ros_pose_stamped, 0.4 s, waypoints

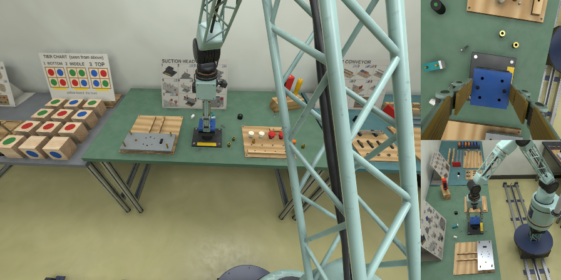R 732 264 107, 0 0 -100, -100 -1 0, 83. Camera 60 214 674, 69 3 -72, 5 -100 0
pose: {position: {x: 0.7324, y: 0.2635, z: 0.1074}, orientation: {x: 0.710, y: -0.705, z: -0.003, w: 0.000}}
gripper: {position: 0.0832}

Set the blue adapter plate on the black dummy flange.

pose: {position: {x: 0.7326, y: 0.2636, z: 0.0972}, orientation: {x: 0.710, y: -0.705, z: -0.002, w: 0.000}}
gripper: {position: 0.0720}
